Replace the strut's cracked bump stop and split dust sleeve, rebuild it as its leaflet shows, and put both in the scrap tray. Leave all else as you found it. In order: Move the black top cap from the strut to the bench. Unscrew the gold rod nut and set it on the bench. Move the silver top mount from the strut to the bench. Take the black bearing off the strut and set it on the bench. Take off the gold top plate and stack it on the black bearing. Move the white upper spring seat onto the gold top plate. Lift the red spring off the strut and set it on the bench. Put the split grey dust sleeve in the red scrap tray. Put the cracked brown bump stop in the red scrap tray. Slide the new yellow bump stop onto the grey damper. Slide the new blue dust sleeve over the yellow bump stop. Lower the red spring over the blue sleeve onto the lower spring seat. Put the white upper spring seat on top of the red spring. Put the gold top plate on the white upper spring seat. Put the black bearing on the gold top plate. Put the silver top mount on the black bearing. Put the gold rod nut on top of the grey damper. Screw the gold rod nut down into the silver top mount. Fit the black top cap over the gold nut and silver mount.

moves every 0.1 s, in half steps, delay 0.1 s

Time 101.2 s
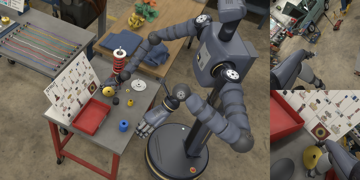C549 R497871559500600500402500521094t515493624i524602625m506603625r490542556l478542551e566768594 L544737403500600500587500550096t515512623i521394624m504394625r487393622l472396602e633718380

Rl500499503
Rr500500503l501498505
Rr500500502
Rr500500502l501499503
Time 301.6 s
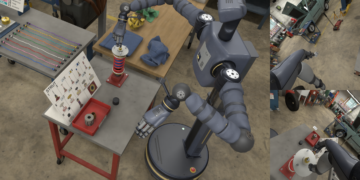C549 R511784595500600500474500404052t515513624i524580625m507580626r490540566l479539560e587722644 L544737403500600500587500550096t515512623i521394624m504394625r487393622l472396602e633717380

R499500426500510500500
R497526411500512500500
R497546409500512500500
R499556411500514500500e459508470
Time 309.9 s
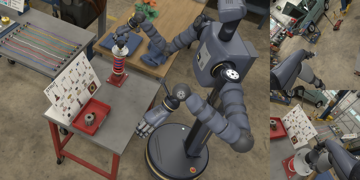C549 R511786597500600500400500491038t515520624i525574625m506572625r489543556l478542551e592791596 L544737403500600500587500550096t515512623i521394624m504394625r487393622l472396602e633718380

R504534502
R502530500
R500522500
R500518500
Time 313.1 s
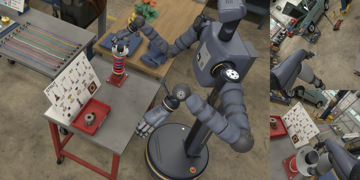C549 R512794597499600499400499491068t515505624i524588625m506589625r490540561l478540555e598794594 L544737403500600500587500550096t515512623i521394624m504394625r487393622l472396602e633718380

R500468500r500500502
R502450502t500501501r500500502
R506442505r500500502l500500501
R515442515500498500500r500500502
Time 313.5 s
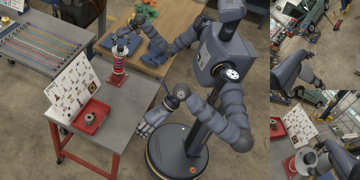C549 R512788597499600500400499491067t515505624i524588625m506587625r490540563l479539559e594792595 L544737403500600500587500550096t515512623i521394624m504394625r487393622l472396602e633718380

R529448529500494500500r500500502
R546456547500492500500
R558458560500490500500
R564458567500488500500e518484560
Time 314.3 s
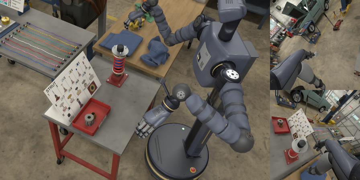C549 R532767617499600499402499480066t515506625i524588625m506587625r490540566l478539559e599783617 L544737403500600500587500550096t515512623i521394624m504394625r487393622l472396602e633718380

R538474538e544468559
R522484522500496498500e529478535
R509494509e513490515
hold
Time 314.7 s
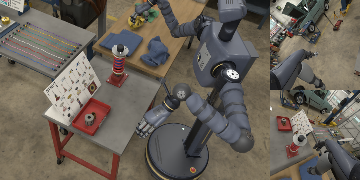C549 R541761626499600500403499474066t515506625i524588625m506587625r490540566l478539559e609777631 L544737403500600500587500550096t515512623i521394624m504394625r487393622l472396602e633718380

hold
hold
hold
hold
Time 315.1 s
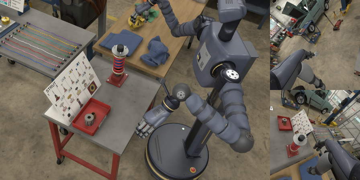C549 R541761627499600500403499474066t515506625i524588625m506587625r490540566l478539559e610776631 L544737403500600500587500550096t515512623i521394624m504394625r487393622l472396602e633718380

hold
hold
hold
hold
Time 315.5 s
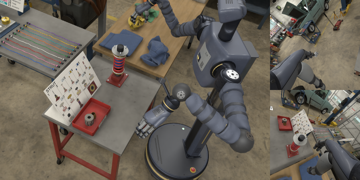C549 R541761627499600500403499474066t515506625i524588625m506587625r490540566l478539559e610776631 L544737403500600500587500550096t515512623i521394624m504394625r487393622l472396602e633718380

hold
hold
hold
hold
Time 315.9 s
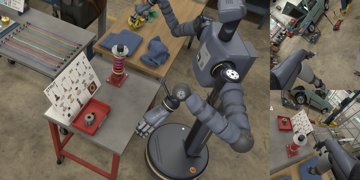C549 R541761627499600500403499474066t515506625i524588625m506587625r490540566l478539559e610776631 L544737403500600500587500550096t515512623i521394624m504394625r487393622l472396602e633718380

done
